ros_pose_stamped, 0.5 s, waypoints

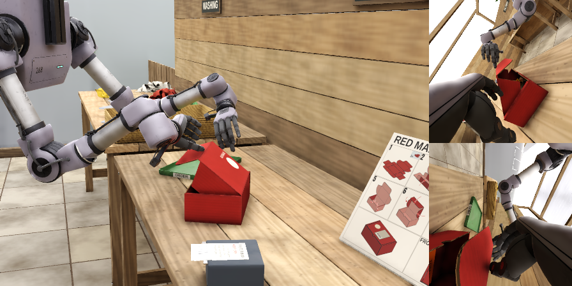R 529 -16 193, 62 63 -46, -59 77 26, 32, tips 15 22 124, 22 69 125, 5 70 125, -13 69 122, -33 70 109. L 591 184 142, 36 -38 -85, 14 93 -35, 71, tips 15 -4 125, 24 -89 125, 5 -90 125, -15 -89 122, -37 -89 109. Base. Camera 837 -1385 523, -18 96 -23, 98 19 1
right_pose: {position: {x: 0.5292, y: -0.0165, z: 0.1926}, orientation: {x: -0.208, y: 0.828, z: 0.271, w: 0.444}}
right_gripper: {position: 0.0322}
right_thumb: {thumb_x: 0.0155, thumb_y: 0.0222, thumb_z: 0.1244}
right_index: {index_x: 0.0225, index_y: 0.0694, index_z: 0.1250}
right_middle: {middle_x: 0.0050, middle_y: 0.0695, middle_z: 0.1253}
right_ring: {ring_x: -0.0128, ring_y: 0.0693, ring_z: 0.1217}
right_little: {little_x: -0.0330, little_y: 0.0705, little_z: 0.1092}
left_pose: {position: {x: 0.5907, y: 0.1842, z: 0.1419}, orientation: {x: 0.036, y: 0.962, z: -0.188, w: 0.196}}
left_gripper: {position: 0.0707}
left_thumb: {thumb_x: 0.0149, thumb_y: -0.0036, thumb_z: 0.1246}
left_index: {index_x: 0.0243, index_y: -0.0890, index_z: 0.1254}
left_middle: {middle_x: 0.0050, middle_y: -0.0896, middle_z: 0.1250}
left_ring: {ring_x: -0.0146, ring_y: -0.0894, ring_z: 0.1218}
left_little: {little_x: -0.0369, little_y: -0.0892, little_z: 0.1090}
base: {forward: 0.0000, left: 0.0000, turn_left: 0.000}

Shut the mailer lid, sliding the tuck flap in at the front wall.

right_pose: {position: {x: 0.5301, y: -0.0167, z: 0.1922}, orientation: {x: -0.213, y: 0.827, z: 0.273, w: 0.442}}
right_gripper: {position: 0.0344}
right_thumb: {thumb_x: 0.0154, thumb_y: 0.0203, thumb_z: 0.1253}
right_index: {index_x: 0.0223, index_y: 0.0695, index_z: 0.1249}
right_middle: {middle_x: 0.0050, middle_y: 0.0697, middle_z: 0.1254}
right_ring: {ring_x: -0.0130, ring_y: 0.0694, ring_z: 0.1218}
right_little: {little_x: -0.0326, little_y: 0.0702, little_z: 0.1094}
left_pose: {position: {x: 0.6425, y: 0.1622, z: 0.1382}, orientation: {x: -0.009, y: 0.987, z: -0.157, w: 0.012}}
left_thumb: {thumb_x: 0.0148, thumb_y: -0.0030, thumb_z: 0.1246}
left_middle: {middle_x: 0.0050, middle_y: -0.0898, middle_z: 0.1250}
left_ring: {ring_x: -0.0146, ring_y: -0.0894, ring_z: 0.1217}
left_little: {little_x: -0.0368, little_y: -0.0886, little_z: 0.1091}
base: {forward: 0.0000, left: -0.0004, turn_left: 0.001}
